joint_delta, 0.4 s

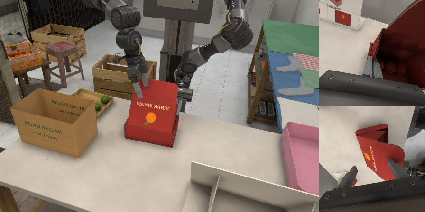R joints 87 10 -100 68 -66 10 59, 606 -48 1010, 0 27 -96, -100 -1 0, 88. L joints 74 8 -133 97 -35 -77 -13, 556 96 883, 83 -1 -55, -2 -100 0, 2. Torso joints 865. Base. Camera 1446 167 1533, -81 -14 -57, -21 98 6

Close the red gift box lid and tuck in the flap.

R481442473495474449547504 L498502509499494505497498 B500500500
